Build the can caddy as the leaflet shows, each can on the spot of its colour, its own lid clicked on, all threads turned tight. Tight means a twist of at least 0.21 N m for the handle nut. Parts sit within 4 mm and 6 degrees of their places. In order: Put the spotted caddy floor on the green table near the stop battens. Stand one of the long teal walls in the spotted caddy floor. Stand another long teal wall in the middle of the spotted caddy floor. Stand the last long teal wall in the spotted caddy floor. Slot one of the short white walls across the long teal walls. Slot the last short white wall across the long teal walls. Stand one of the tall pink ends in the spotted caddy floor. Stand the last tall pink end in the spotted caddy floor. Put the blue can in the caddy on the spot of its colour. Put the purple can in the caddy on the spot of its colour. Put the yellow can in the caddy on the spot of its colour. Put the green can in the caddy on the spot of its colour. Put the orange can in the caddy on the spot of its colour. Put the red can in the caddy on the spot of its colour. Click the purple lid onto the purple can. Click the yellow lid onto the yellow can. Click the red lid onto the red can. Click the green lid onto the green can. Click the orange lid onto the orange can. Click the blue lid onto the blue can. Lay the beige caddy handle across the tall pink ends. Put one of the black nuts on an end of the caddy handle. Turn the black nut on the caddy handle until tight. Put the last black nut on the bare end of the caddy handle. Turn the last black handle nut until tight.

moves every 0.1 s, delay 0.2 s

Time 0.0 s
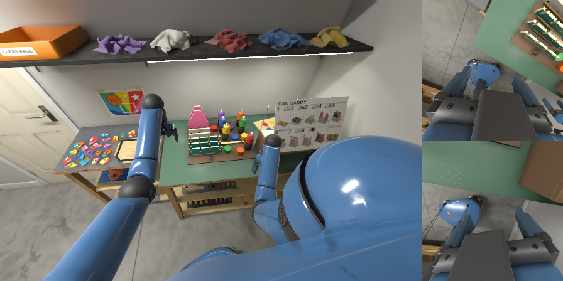C548 R572690364500600500589500546094e549649290 L445640370500600500589500545094e445607294 E473548

hold
R501496499501502500500 L498504498501500500500
R502490499501504501500 L494511495502500500500
R503487499502508502500 L489521489504500500500
R503487500504512503460 L485529484505500500500
R502489499505515504460 L482534478506499500500
R502490499505517505460 L481535474506499501500
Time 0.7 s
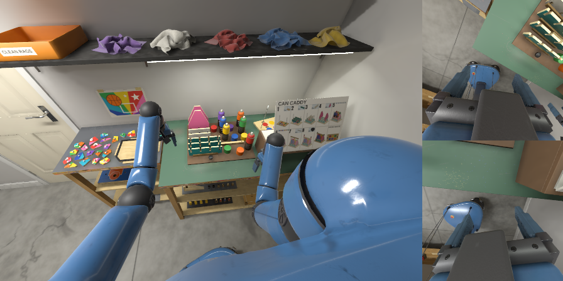C548 R573686364498600503593501537094e550649289 L441647366500600504589498545094e443613290 E473548

R502490500505517506500 L481535469505500501500
R502491501505516506460 L482534467505500501500
R502491501505516506466 L484532465505499501500
R502491500505516506500 L485530463504499501500
R502490500505517506500 L486529461503500501500
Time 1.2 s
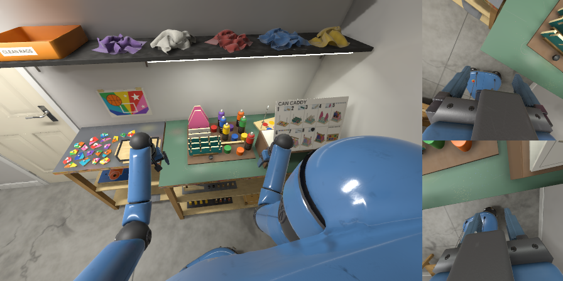C548 R574680364490598516599510503037e551650286 L430668348499599516589494546094e439638264 E473548

R502490501505517506500 L487527459502500502500
R502490501505516507500 L488525457502499502500
R502491500505516507500 L490523456502499501500
R502491500505516507500 L492522455501499501500
R503490501504516507500 L493521454
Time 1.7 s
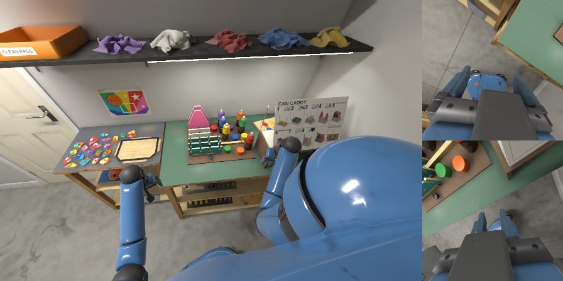C548 R575675365485594530593523473031e551651282 L423683325496598521588493546094e440650238 E473548

R503490501504516506500 L494520453500500501500
R503490501505517506500 L496518452500500502500
R503491501506517506500 L498517451
R503490501506516505500 L499516451499499501500
R504490500505516505500 L501516451498499500500
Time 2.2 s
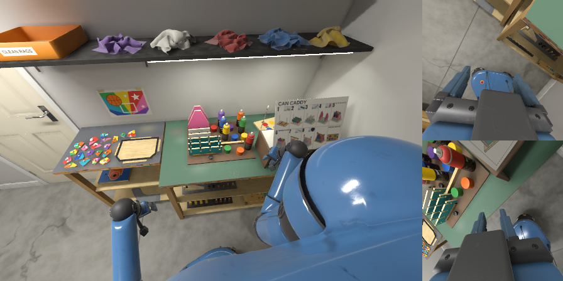C548 R577670365485590542579536450031e550652279 L420693301494597522588495547094e444653216 E473548

R504490500505517505500 L503516451497499500500
R504490501504517505500 L505516451496499500500
R504490501504517505500 L507515451496499500500
R504491500503517505500 L509516451496499499500
R504491499503518504500 L511517451495500499500
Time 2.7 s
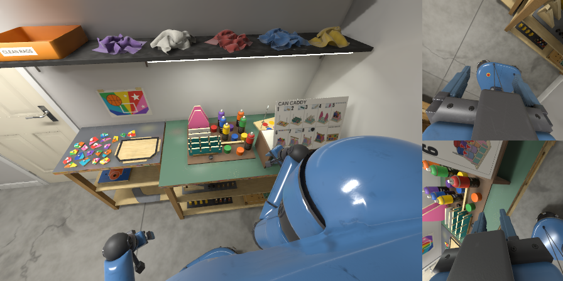C548 R579664366492584554555549432031e548653274 L421702274493598517588497548094e454650192 E473548

R505490499503518503500 L513517452494500499500
R506490500502518503500 L515517453494499498500
R506490499501517503500 L515518456494499497500
R507490498501515502500 L515517461494500497500
R507495498501512501500 L513514469495500497500
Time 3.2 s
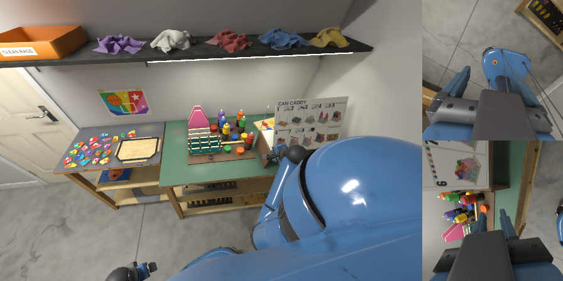C548 R581659365506581558525555421031e546653271 L428712247496600507587500549094e465641173 E473548

R505504499500508501500 L510511479496500498500
R503506499500505500500 L506506489497500499500
L502502496
R499500500500500500500
hold
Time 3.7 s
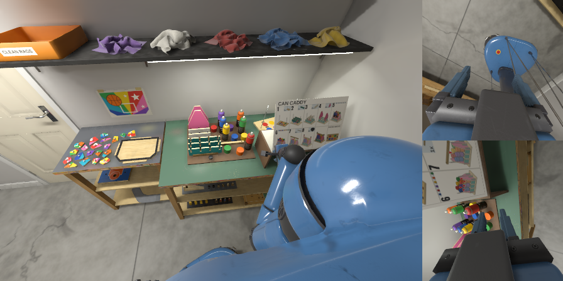C548 R584659364515581557510556418031e545653270 L433717234500600500587500549094e471636168 E473548

hold
B502499503
B507498511
B514496521
B521494532
B527493541
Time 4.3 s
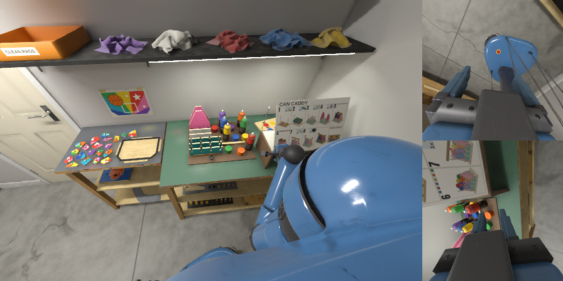C548 R584658365514580558510557418031e544653273 L433718235500600500587500549094e471636170 E473548

R499502504 B532492549
B536491555
L499500500 B539490559
B540490562
B541490564
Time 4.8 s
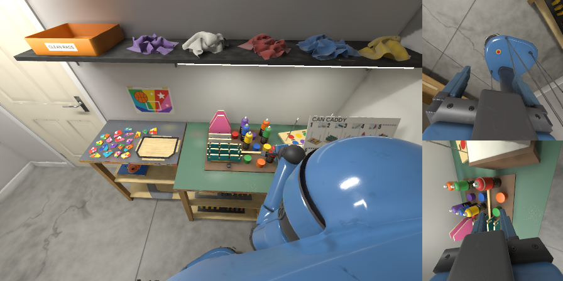C548 R584659364514581557510556418031e543653273 L433717234500600500587500549094e472636169 E473548

B541491563
B539491560
B536491556
B532491550
B527493543
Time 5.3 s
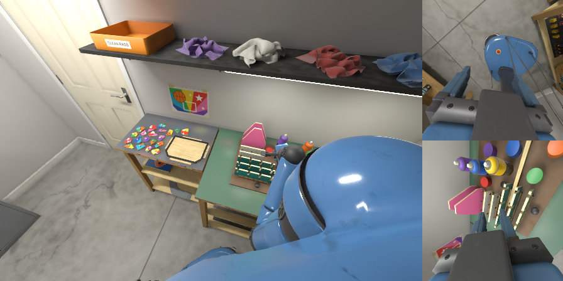C548 R584659364514581557510556418031e545653270 L433717234500600500587500549094e471636167 E473548

B521494534
B515496524
B509497513
hold
hold
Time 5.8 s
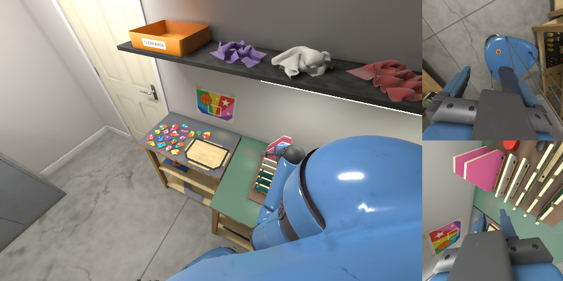C548 R584659364514581557511556418031e545653269 L434718234500600500587500549094e472636167 E473548

hold
hold
hold
hold
R499502501 L500501501
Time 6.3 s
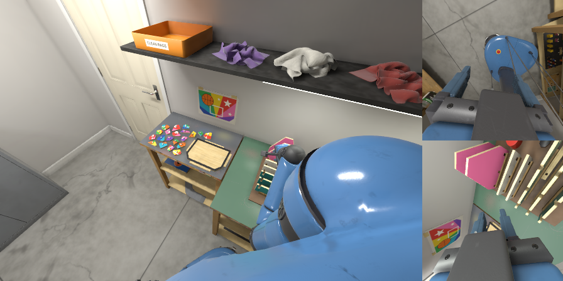C548 R584658365514581558510557418031e545653271 L433717234500600500587500549094e471636168 E473548

R500506500e500507500 L500506500e500507500
R501514499e500515501 L500515499e501515500
R501521499e500520499 L500521499e500520501
R500525500e499520497 L500525500e499521501
R499522501e499520499 L500522501e499520501
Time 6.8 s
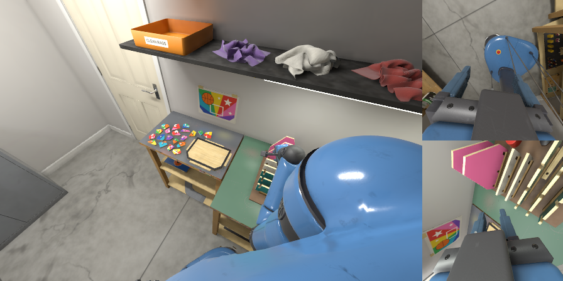C548 R584659364514581557511556418031e545653270 L433718234500600500587500549094e471636168 E473548

R499520501e500520500 L500520501e500520500
R500519500e500520500 L500520500e500520500
R501519499e500520500 L500519499e501520500
R500514499e501520503 L500514499e501519499
R500507500e502514504 L500507500e501513498
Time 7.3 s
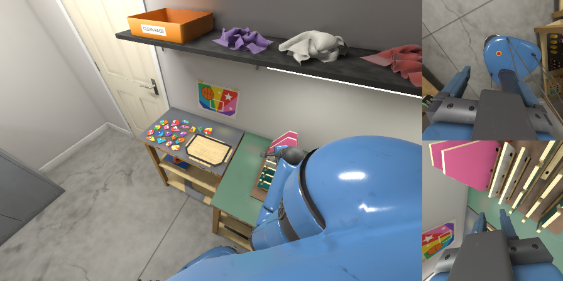C548 R584660364514581557511556418031e544653269 L434719234500600500587500549094e471636168 E473548

hold
hold
hold
hold
hold
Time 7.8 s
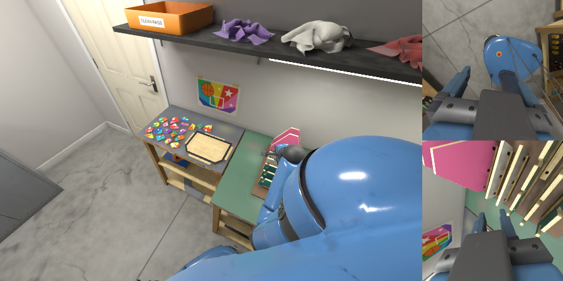C548 R584658364514581557511557418031e545653270 L433717234500600500587500549094e471636168 E473548

E487498
E462495
E429491
E397488
E375485
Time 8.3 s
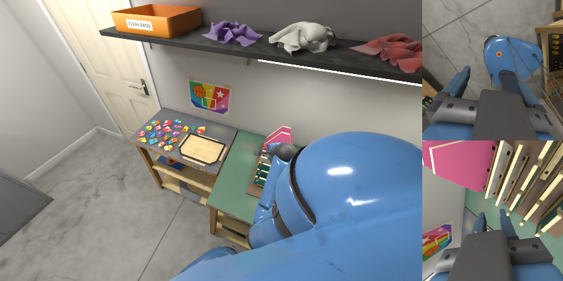C548 R571659372509581558518556419031e541653274 L433718228500600500582500557094e477636165 E467547

E364484
E368484
E386486
E415489
E450494
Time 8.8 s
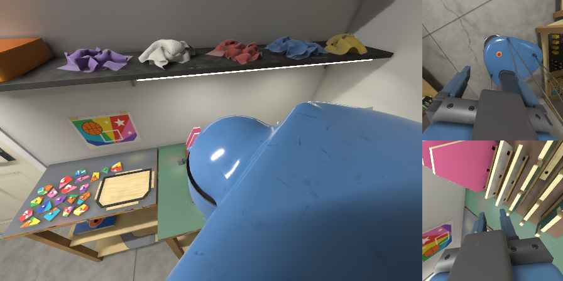C543 R464661384470581551565556449031e502655289 L447720185500600500528500596094e521638164 E428543

hold
hold
hold
hold
hold
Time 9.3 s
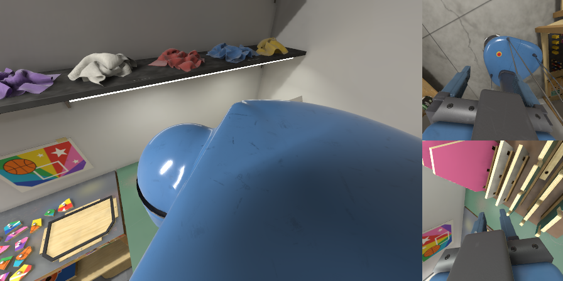C541 R428661371459581543575556465031e487656288 L458720174500600500505500600094e535639171 E415541

hold
R509499504
R519499509500502500500
R530498515498506501500
R538497519497510502500
R538497519497514502500
R535498517496517503500
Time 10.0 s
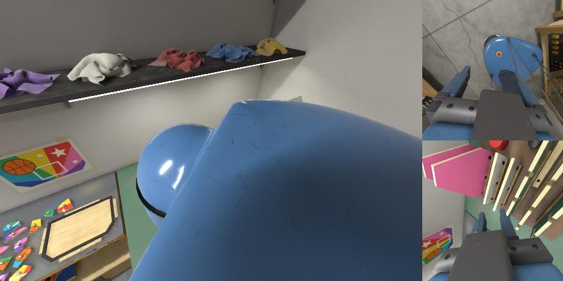C541 R436661375460581543573556461031e488656288 L458720174500600500505500600094e535639171 E415541

R530498515495518503500
R527499514495518504500
R526499513495517505500
R525499513495517505500
R525498513496517506500
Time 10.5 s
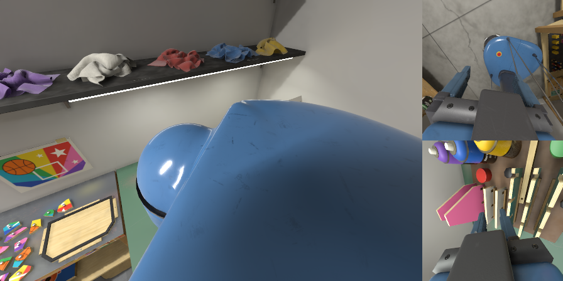C541 R455660384469582547553556437031e489656292 L458720174500600500505500600094e535639171 E415541

R525498513496516506500
R524498514496516507500
R523498514496516507500
R523498514496516507500
R523499515495516508500
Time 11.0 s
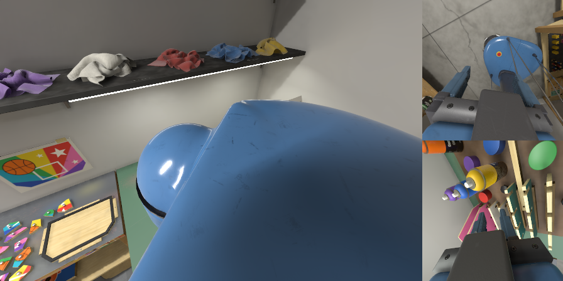C541 R469659392474583549523555419031e490655297 L458720174500600500505500600094e535639171 E415541

R523498515495516508500
R522498515496516508500
R521498516497516509500
R521498516497515509500
R521497517498515509500
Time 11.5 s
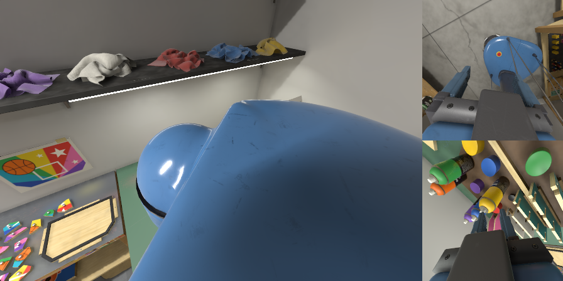C541 R482658400476584549488548413031e492653304 L458720174500600500505500600094e535639171 E415541

R521498518499516510500
R521498518500516510500
R520498518500515510500
R519497519500515510500
R519497519501515509500
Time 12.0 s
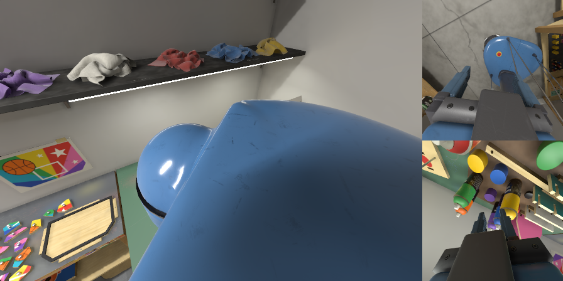C541 R494657409476581554454539420031e496651311 L458720174500600500505500600094e535639171 E415541

R520497519501515509500
R519498519501516510500
R519497520502516510500
R519497521502516509500
R518497521501516509500
